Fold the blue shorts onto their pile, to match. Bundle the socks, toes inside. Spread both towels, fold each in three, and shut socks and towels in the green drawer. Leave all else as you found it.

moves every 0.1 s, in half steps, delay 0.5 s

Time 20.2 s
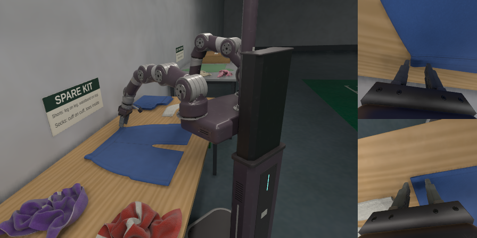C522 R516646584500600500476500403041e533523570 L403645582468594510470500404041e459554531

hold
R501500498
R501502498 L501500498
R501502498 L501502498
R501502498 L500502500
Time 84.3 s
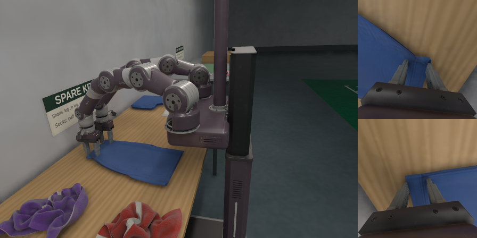C522 R391648534500600500597500476047e445546533 L384649501501600500403500524047e432548475

hold
R502504501500500500503 L503504500500500500503
R502506501500500500494 L503506500500500500494
hold
hold
R503504500 L504504498
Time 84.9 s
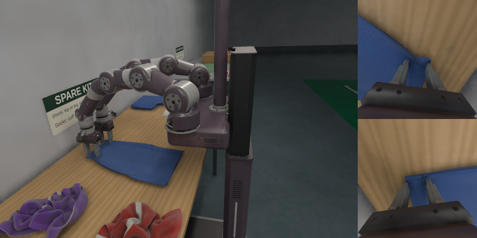C522 R392649534500600500597500476044e445547533 L384650501500600500403500524044e432549475

R503504500500500500492 L504504498498500499492
hold
R500506500
hold
R502504501502500501500
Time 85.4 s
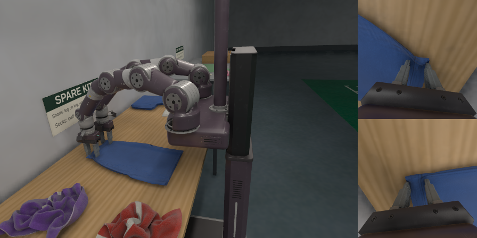C522 R391649534500600499597500476038e445547533 L384650501500600500403500524038e432549475

hold
R500506500500500500492 L504506498501500498492
hold
hold
L504506498498500499497
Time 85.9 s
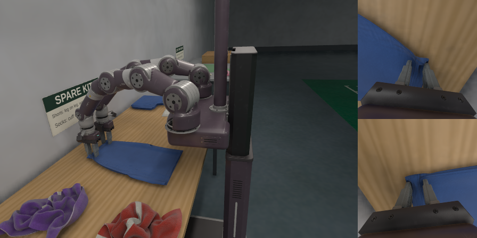C522 R392649534500600500597500476030e444548533 L384650501500600500403500524031e432549475

hold
hold
R503504500502500501490 L504506498500500500493
hold
R504506501
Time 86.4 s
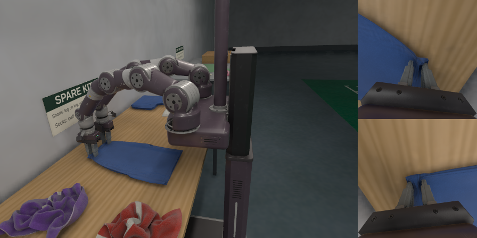C522 R391649534501600500597499476023e444548533 L384650501500600500403500524021e432549475

R504506501 L503504500
R504506501500500500493 L503504500498498499493
R504506501500500500493 L503506500498498499493
R504508501500500500495 L504506498500500500495
R506508499498500499495 L504504498500500500495
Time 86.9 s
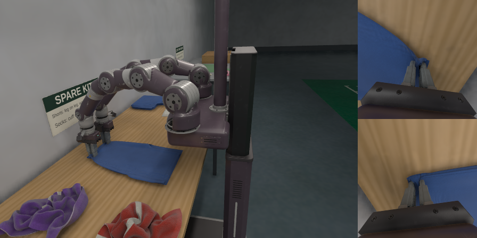C522 R391649534500600500597500476014e444548533 L384650501500600500403500524015e432549475

R507508501500500497495 L502504497500500500495
R506508502501500498500
hold
hold
hold
